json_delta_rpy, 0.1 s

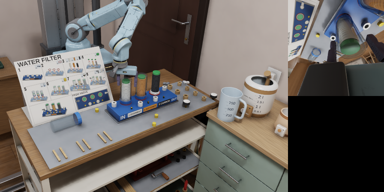R 547 -6 960, 0 0 -100, 64 77 0, 68. Base. Camera 1547 -617 1584, -69 52 -51, 58 81 5

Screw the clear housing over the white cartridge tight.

{"arm": {"position": {"x": 0.4, "y": -0.5, "z": 9.9}}}
